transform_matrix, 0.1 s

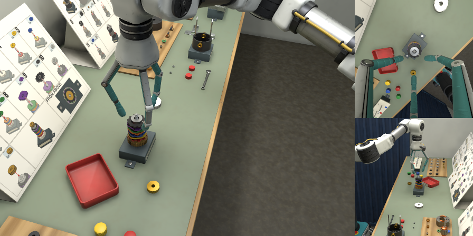R 601 -94 150, 0 1 -100, -98 -19 0, 62, tips 0 -37 199, 33 19 200, -33 19 200. Base. Camera 377 392 643, 19 -70 -68, -95 -31 5
matrix: 0.194 -0.981 -0.001 0.601 -0.981 -0.194 0.006 -0.094 -0.006 0.000 -1.000 0.150; gripper: 0.062; thumb: 0.000 -0.037 0.199; index: 0.033 0.019 0.200; middle: -0.033 0.019 0.200
base: 0.000 0.000 0.000

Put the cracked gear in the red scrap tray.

matrix: 0.134 -0.991 0.001 0.619 -0.991 -0.134 -0.001 -0.116 0.001 -0.001 -1.000 0.124; thumb: 0.000 -0.038 0.199; index: 0.032 0.019 0.200; middle: -0.032 0.019 0.200
